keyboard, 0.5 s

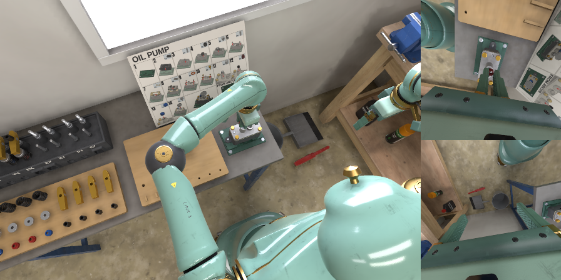R 502 718 337, 0 100 0, -93 0 -38, 110. L 101 796 365, 0 100 0, -37 0 93, 11. Base. Camera 953, 0 94 35, 100 0 0

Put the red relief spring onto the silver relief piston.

L> d13 f22 w3 x4
